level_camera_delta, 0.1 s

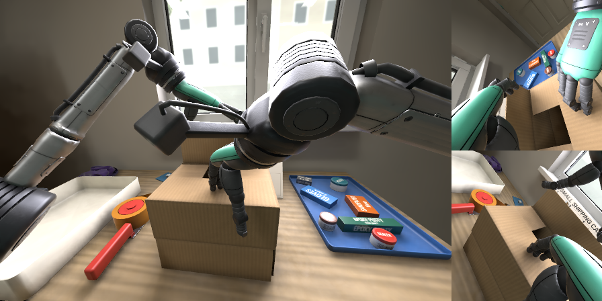R -5 178 226, -4 100 8, -40 -9 91, 96, tips 15 -9 124, 21 103 125, 4 104 125, -13 104 122, -28 103 103. L -42 93 355, 2 99 16, -99 4 -13, 96, tips 16 35 107, 21 -129 108, 4 -130 109, -13 -130 106, -30 -124 85. Base. Head 6 -1. Camera 380, -1 33 94, 100 4 0

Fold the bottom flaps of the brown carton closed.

R500507501497500499499t500501500i500500500m499500501r500500500l500499501 L477500510499475495500t500500500i500500500m500500500r500501500l500499499 B500500500
